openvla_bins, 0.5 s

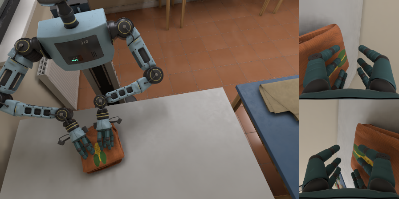R -294 260 858, 52 85 2, -23 12 97, 42, tips 19 -29 131, 19 29 131, -19 29 131, -19 -29 131. L -209 229 871, 15 99 -4, 1 -4 -100, 43, tips 19 29 131, 19 -30 131, -19 -29 131, -19 30 131. Base. Camera 1753, -6 -53 -84

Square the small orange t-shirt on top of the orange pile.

102 94 149 129 138 144 95 128 128 128 128 128 128 128 128 128 128 128 128 118 88 151 126 119 113 97 128 128 128 128 128 128 128 128 128 128 128 128 128 128 128
